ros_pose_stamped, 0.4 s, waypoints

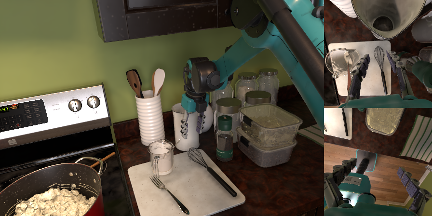R 479 -187 342, 0 0 -100, 0 -100 0, 116. L 749 92 131, 23 3 -97, 16 -99 1, 53. Camera 49 390 554, 89 -24 -39, -30 -95 -9
right_pose: {position: {x: 0.4786, y: -0.1866, z: 0.3421}, orientation: {x: 1.000, y: 0.000, z: -0.001, w: 0.000}}
right_gripper: {position: 0.1160}
left_pose: {position: {x: 0.7489, y: 0.0920, z: 0.1305}, orientation: {x: -0.990, y: -0.082, z: -0.115, w: 0.004}}
left_gripper: {position: 0.0530}

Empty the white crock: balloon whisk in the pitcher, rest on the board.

right_pose: {position: {x: 0.4789, y: -0.1860, z: 0.3421}, orientation: {x: 1.000, y: 0.000, z: 0.000, w: 0.000}}
left_pose: {position: {x: 0.7839, y: 0.1047, z: 0.2180}, orientation: {x: -0.953, y: -0.124, z: -0.277, w: 0.014}}
left_gripper: {position: 0.0450}
